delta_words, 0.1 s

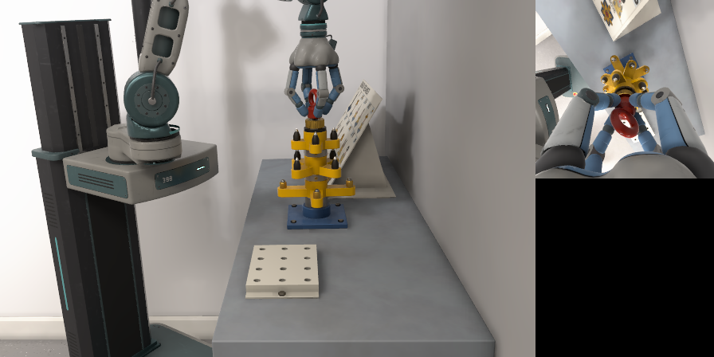R 98 213 1247, 0 100 0, 24 0 -97, 27, tips 0 -23 157, 24 0 157, 0 24 157, -23 0 157. Base. Camera 482, -1 29 96, 100 4 0

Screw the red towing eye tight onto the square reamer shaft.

R right 0 cw 26 close 15t500518491i479501489m500476487r523501488 B500500500
